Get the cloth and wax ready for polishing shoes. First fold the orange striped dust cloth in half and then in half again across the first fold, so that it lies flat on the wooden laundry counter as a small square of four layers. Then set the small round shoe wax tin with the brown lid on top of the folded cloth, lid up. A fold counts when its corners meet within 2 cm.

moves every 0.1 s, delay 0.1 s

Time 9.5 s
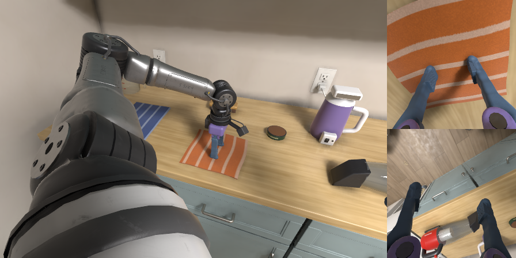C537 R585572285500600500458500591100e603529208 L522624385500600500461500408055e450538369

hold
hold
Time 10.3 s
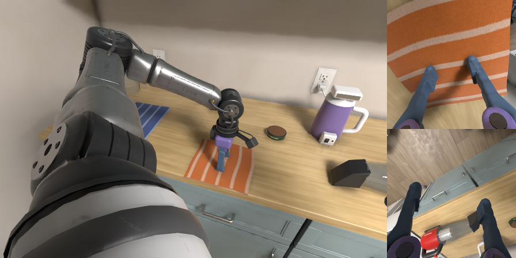C537 R585572285500600500458500591100e603530208 L525624371500600500465500406055e453534369

L500495493507499501500
L498486494514499502500
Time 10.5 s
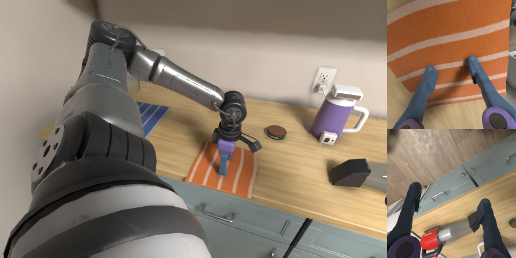C537 R585571285500600500458500591100e603529208 L526624366499600501465501406055e455532369

L498480489518498503500
L498481484517498503500
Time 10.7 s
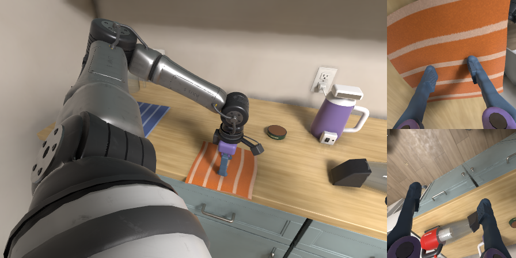C537 R585571285500600500458500591100e603529208 L526621364498599511466510407055e455531369

L499489489510499501500
hold
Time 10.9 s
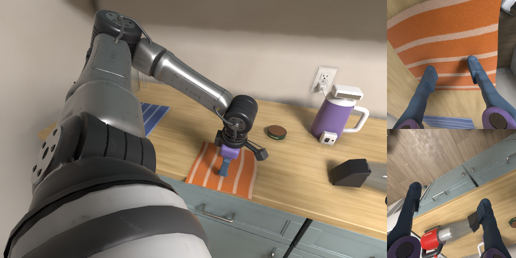C537 R585571285500600500458500591100e603529208 L525616361496597524467522408055e459527370

hold
hold
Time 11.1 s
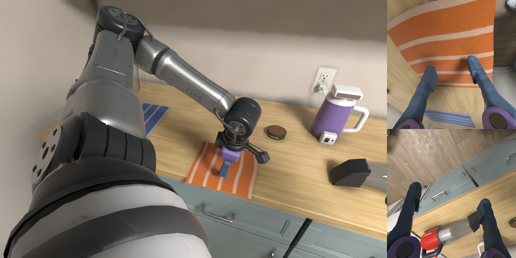C537 R585571285500600500458500591100e603529208 L525616360496596527467524409055e460526370

hold
L499500500
